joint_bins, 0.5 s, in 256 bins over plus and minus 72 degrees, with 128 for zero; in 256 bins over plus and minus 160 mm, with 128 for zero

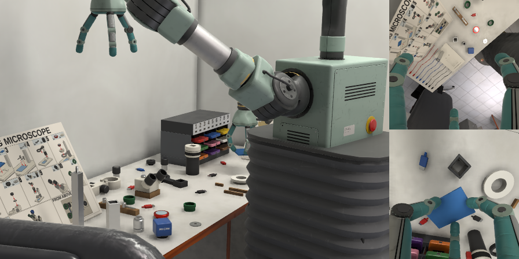R joints 80 43 -86 78 -129 102 98, 573 -303 96, 1 0 -100, 7 100 0, 51, tips 0 -34 146, 27 16 146, -30 19 147. L joints 151 50 -126 76 -119 149 -131, 426 420 506, -1 0 -100, 0 -100 0, 142, tips 0 82 147, 71 -41 147, -71 -41 147. Torso joints 335. Base. Camera -872 1393 638, 69 -69 -21, -70 -71 2

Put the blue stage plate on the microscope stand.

126 129 135 165 125 138 169 65 128 131 126 124 126 125 132 126 125 128 128 128 128 128 128 128 255 128 128 128 128 128 128 128 128 128 128 128 128 128
